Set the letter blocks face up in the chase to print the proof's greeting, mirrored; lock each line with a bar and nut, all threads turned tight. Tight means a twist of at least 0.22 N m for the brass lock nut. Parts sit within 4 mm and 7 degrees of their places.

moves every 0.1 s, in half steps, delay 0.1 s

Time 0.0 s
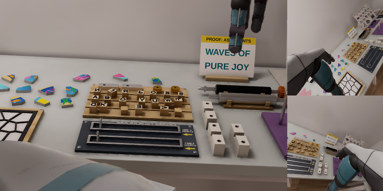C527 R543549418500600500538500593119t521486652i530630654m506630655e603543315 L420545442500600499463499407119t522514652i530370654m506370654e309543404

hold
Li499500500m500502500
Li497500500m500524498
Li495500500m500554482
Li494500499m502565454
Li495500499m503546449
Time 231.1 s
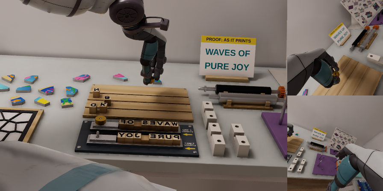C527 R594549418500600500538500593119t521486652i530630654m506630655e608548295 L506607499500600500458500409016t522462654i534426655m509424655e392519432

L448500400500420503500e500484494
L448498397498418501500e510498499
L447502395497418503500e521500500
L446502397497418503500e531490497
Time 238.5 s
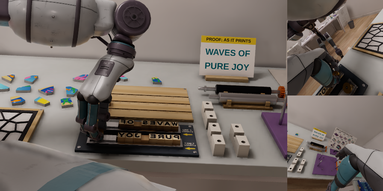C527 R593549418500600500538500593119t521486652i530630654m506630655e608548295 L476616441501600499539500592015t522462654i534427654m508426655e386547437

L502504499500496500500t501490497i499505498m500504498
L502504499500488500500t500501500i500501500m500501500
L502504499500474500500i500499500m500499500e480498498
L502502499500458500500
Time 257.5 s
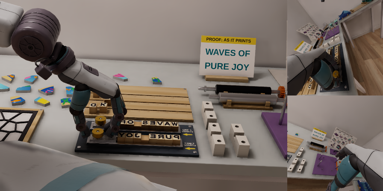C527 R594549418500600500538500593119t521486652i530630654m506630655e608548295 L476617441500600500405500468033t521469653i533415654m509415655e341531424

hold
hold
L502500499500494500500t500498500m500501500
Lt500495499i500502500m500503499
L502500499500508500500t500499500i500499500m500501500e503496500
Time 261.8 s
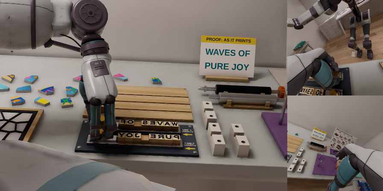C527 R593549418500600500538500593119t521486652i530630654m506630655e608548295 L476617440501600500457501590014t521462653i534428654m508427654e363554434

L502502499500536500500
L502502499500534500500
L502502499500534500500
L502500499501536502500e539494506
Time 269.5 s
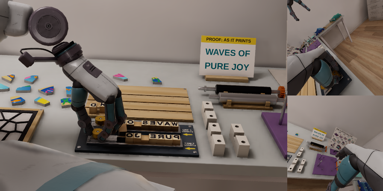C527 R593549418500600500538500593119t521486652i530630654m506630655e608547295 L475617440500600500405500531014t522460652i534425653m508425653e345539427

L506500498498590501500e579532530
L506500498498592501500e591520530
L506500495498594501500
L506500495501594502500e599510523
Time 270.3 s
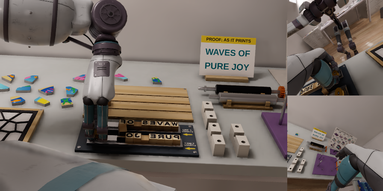C527 R594549418500600500538500593119t521486652i530630654m506630655e608547295 L476618441501600500501500600014t521460652i534426653m508425653e376548436

L503498495501554502500
L503498495501530502500
hold
hold
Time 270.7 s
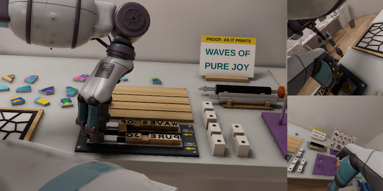C527 R594549418500600500538500593119t521486652i530630654m506630655e608547295 L476617441501600499537500593014t521460652i534426653m508425653e386548437

L500500500500500500500
hold
hold
L500500497
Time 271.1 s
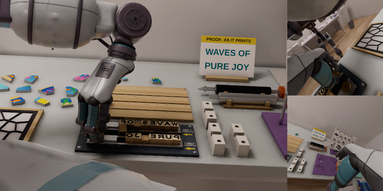C527 R594549418500600500538500593119t521486652i530630654m506630655e608547295 L476617441500600499539501592014t521460652i534426653m508425653e386548437

hold
L500500500500500500500
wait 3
L502500496502498499500t499484495i498506498m500506497
L502498493502490499500t500496499i500501500m500501500
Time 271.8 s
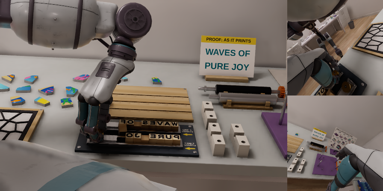C527 R594549418500600500538500593119t521486652i530630654m506630655e608547295 L476618441500600499539501592014t521459652i534426653m508425653e387548437

L502498493502476499500t500501500i500499500m500499500
L502498493500458500500e466500497
L502500496499434498500i500499500m500499500
L499500498499416498500t500498499i500499500m500498500e425502493
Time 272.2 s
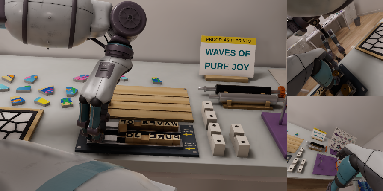C527 R593549418500600500538500593119t521486652i530630654m506630655e608547295 L476617440500600500523500597019t521464653i535424654m508424653e383548437

L497502500499406498500t500500499i500496500m500496500
L496500498499404498500t502501499e401498482
L499498498500402497500e398488477
L499498498500402497500
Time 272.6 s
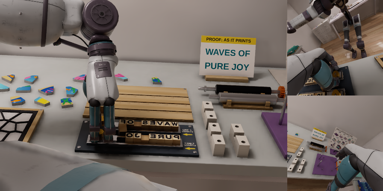C527 R594549418500600500538500593119t521486652i530630654m506630655e608548295 L476618440499600500462499593025t520466652i534420654m508420653e367548435

L500500503500402497500t501499500e409476470
L500502506499404496500t501497500m499507498
L501500510502412496500m498510497e433458471
L502502514502418496500t501497499m497513496e449452475
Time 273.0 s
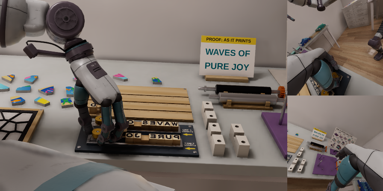C527 R593549417500600500538500593119t521486652i530630654m506630655e608547295 L476617438498600499413499550031t521467652i534420654m511411655e350543429

L503502521503424497500t500499500m496515495e468444478
L502502527505430496500m494517495e477440480
L499502533506436498500m493518494e490450485
L497502537507436499500m492519493e490464488
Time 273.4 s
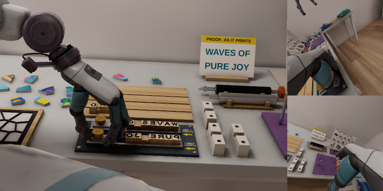C527 R594549416500600500538500593119t521486652i530630654m506630655e608547294 L477617435499600497400499503029t521465652i534420654m514411655e343534425

L494502542506434500500m492520492e496476493
L492502546508432501500m492521491e499484496
L489502552507430502500m492522491e506492500
L492510515503428500500t500501500m498506498e519502507
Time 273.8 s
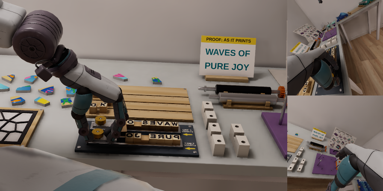C527 R594548417500600500538500593119t521486652i530630654m506630655e608547294 L477616438500600498406500465023t521465652i534420654m507424651e343528424

L497500500504422502500i500499500m499501500
L500500494504418502500m500494503
L503500500503412503500i500499500m501492503e570496527
L501502502501406502500m501492503
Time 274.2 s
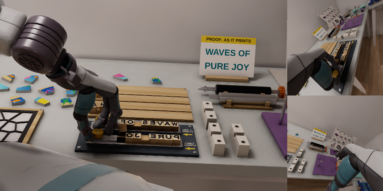C527 R593548418500600500538500593119t521486652i530630654m506630655e608548295 L476617440501600499436499423022t521466652i534419654m505427650e347529426

L503500500501402502500m502494502e608484528
L502500499503402503500m502495502
L502498499501402504500e616490522
L500500500501402504500t500500501i499499501m502499502
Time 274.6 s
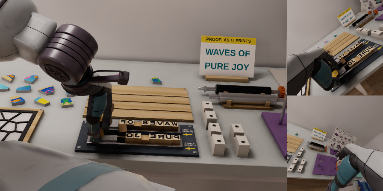C527 R593549418500600500538500593119t521486652i530630654m506630655e608548295 L476617440502600499498499400026t521466652i535419654m507419653e366528431

L501500502501404504500t500497501i499502501m501503501e604506514
L502502499501408504500i499503501e600482503
L502498499500424503500t500496500i500505500m500505500e581472496
L502498499500444503500t500501500i500506500m500501500e560472493
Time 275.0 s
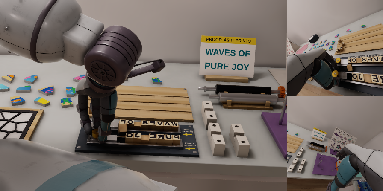C527 R593549418500600500538500593119t521486652i530630654m506630655e608547295 L476617440501600499560499420024t521464653i534420655m509419655e385527434

L500498500500464503500t500501500i500506500e539474493
L500498500500480503500t500495499i499503499m500504499
L500500500498490501500t501483496i499507497m500509497e513490497
Lt503474491i498512495m499513494
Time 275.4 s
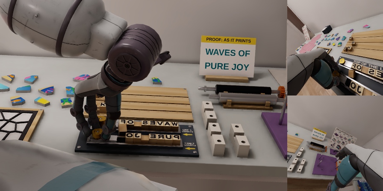C527 R594549418500600500538500593119t521486652i530630654m506630655e608547295 L476617440500600500581500441020t521463653i534424655m509422655e394522433

L499500498500500500500t503473490i498513495m499512494
Lt502480493i498511496m499510496
Lt502480493
L500498500501504502500t503475491i497514495m500511495
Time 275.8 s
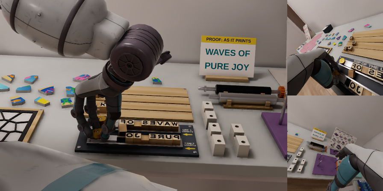C527 R594549418500600500538500593119t521486652i530630654m506630655e608547295 L476617440500600499582499442014t521460652i534425654m508425653e394522433

L500500500500520500500t503474491m500512495
L500500500500540500500
L498500501500562500500e456482495
L498500501502580499500
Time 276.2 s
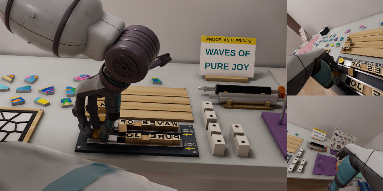C527 R594549418500600500538500593119t521486652i530630654m506630655e608547295 L476617440500600499573500432014t522460652i534425654m508425653e392521432

L500500500502590499500e421484491
L498500501500592500500
L500500500500592500500
L500500500500592497500e383534490
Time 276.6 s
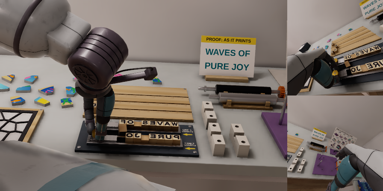C527 R593549418500600500538500593119t521486652i530630654m506630655e608547295 L476617440499600500522500402014t522460652i534425654m508425654e378518431

L500500503500592497500
L500500503499590498500
L501500502499590498500e408520476
L501502502499588498500
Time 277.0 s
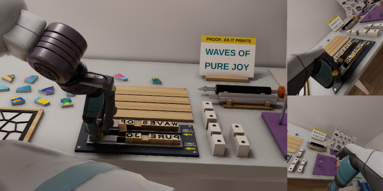C527 R593549418500600500538500593119t521486652i530630654m506630655e608547295 L476617440499600500459500409014t523460653i534425654m508426653e357524428

L503502500497582497500e445500479
L502502499497574497500
L502502499499566498500t500473490m500510495
L503502497497560500500
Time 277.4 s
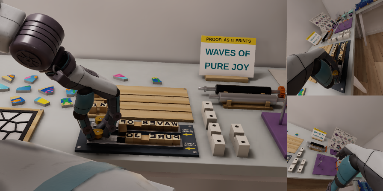C527 R593549418500600500538500593119t521486652i530630654m506630655e608547295 L476617440500600500416500446014t523460653i534425654m508426653e345524424

L504502499498556501500
L504502499499554498500e494544508
L505502496499556498500e485582513
Re500506503 L505502496497560500500t497472490m500508497e492604518
